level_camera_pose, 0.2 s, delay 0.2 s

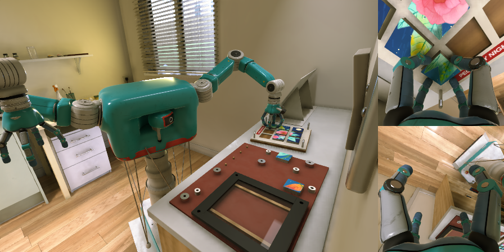R -446 239 469, 0 100 0, 87 0 49, 120, tips 0 -67 123, 66 0 123, 0 66 123, -66 0 123. L 426 440 984, 0 100 -1, -58 0 -81, 50, tips 0 31 123, 31 0 123, 0 -32 123, -31 0 123. Base. Camera 472, -3 38 92, 100 8 0
R388560367500600500587500549120t500500500i500500500m500500500r500500500 L607610496500600499442500419050t500500500i500500500m500500500r500500500 B500500500

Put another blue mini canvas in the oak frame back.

R389560367500600500587500549120 L606603495499600500444500417055t500504500i505500500m500497500r497500500
